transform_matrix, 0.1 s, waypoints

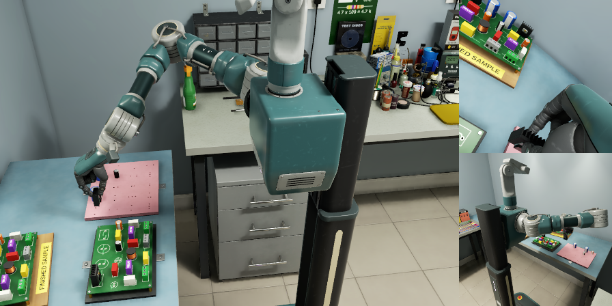R 522 -152 98, -3 -1 -100, 100 -3 -3, 2, tips 15 34 124, 16 57 125, 7 44 64, -10 41 57, -22 41 52. Base. Camera 296 856 885, -12 -82 -56, -99 14 0
matrix: 0.033 0.999 -0.029 0.522 0.999 -0.033 -0.008 -0.152 -0.009 -0.028 -1.000 0.098; gripper: 0.002; thumb: 0.015 0.034 0.124; index: 0.016 0.057 0.125; middle: 0.007 0.044 0.064; ring: -0.010 0.041 0.057; little: -0.022 0.041 0.052
base: 0.000 0.000 0.000

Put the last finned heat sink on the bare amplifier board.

matrix: 0.006 1.000 0.000 0.510 1.000 -0.006 -0.006 -0.088 -0.006 0.000 -1.000 0.098; gripper: 0.000; thumb: 0.017 0.049 0.118; index: 0.019 0.043 0.120; middle: 0.007 0.045 0.063; little: -0.021 0.040 0.052
base: 0.000 -0.001 0.000
